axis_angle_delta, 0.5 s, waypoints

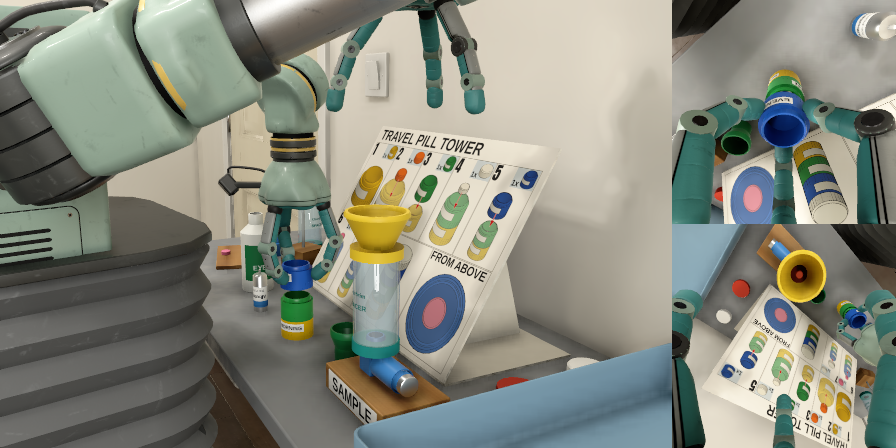R 401 -202 324, 0 0 -100, 0 100 0, 142, tips 0 -82 147, 71 41 147, -71 41 147. L 381 -1 94, 1 0 -100, 23 97 0, 37, tips 0 27 146, 23 -13 146, -23 -13 146. Base. Camera -51 -686 340, 57 79 -22, 81 -59 0

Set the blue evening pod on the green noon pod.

right position: 0.0 0.0 0.0
left position: 0.1 0.0 -1.5; gripper: 2.2; thumb: 0.0 -2.2 -1.1; index: -2.8 1.8 -1.7; middle: 2.7 1.5 -1.6
base: 0.0 0.0 0.0
